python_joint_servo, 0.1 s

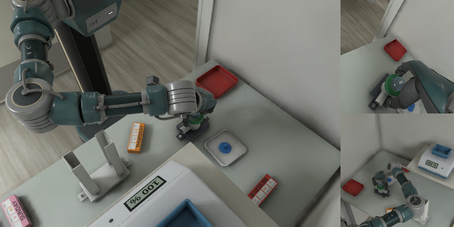R joints 86 36 -88 85 115 -65 -52, 551 -19 81, 0 0 -100, -7 100 0, 69, tips 15 4 125, 24 88 126, 6 88 126, -10 40 58, -21 39 53. Torso joints 562. Camera 800 -410 738, -38 43 -82, 75 66 -1
arm.servo_j([1.501, 0.627, -1.536, 1.485, 2.004, -1.127, -0.902])
arm.gripper.move(0.069)
arm.move_thumb(0.015, 0.004, 0.125)
arm.move_index(0.024, 0.088, 0.126)
arm.move_middle(0.006, 0.088, 0.126)
arm.move_ring(-0.010, 0.040, 0.058)
arm.move_little(-0.021, 0.039, 0.053)
torso.move(0.562)

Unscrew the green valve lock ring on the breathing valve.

arm.servo_j([1.610, 0.709, -1.682, 1.678, 1.799, -0.862, -0.355])
arm.gripper.move(0.071)
arm.move_thumb(0.015, 0.003, 0.124)
arm.move_index(0.024, 0.089, 0.126)
arm.move_middle(0.006, 0.089, 0.126)
arm.move_ring(-0.010, 0.040, 0.062)
arm.move_little(-0.021, 0.039, 0.056)
torso.move(0.557)
